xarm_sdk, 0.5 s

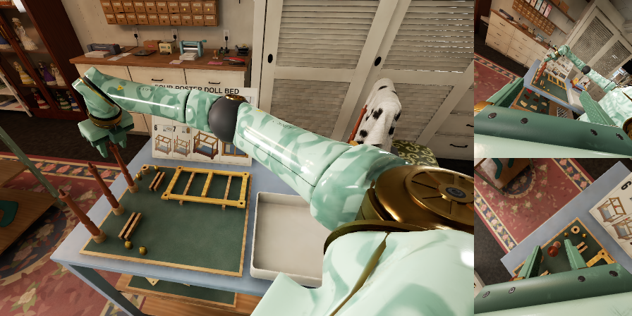R 709 -168 194, 41 5 -91, 12 -99 0, 45. L 353 405 368, 49 -86 -14, -78 -51 36, 110. Base. Head -48 40. Camera 130 -63 545, 51 -57 -64, -74 -67 0
right.set_servo_cartesian([709.5, -167.7, 194.0, -179.9, -24.5, 6.9])
right.set_gripper_position(351)
left.set_servo_cartesian([353.1, 404.9, 368.5, 111.1, -67.6, 10.2])
left.set_gripper_position(850)
base.move(0.0, 0.0, 0.0)
head.move(-48.0, 39.9)

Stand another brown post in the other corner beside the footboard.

right.set_servo_cartesian([709.0, -167.5, 192.7, -179.9, -24.5, 6.9])
right.set_gripper_position(42)
left.set_servo_cartesian([353.1, 404.8, 368.4, 111.1, -67.6, 10.2])
base.move(-0.1, -0.2, 0.0)
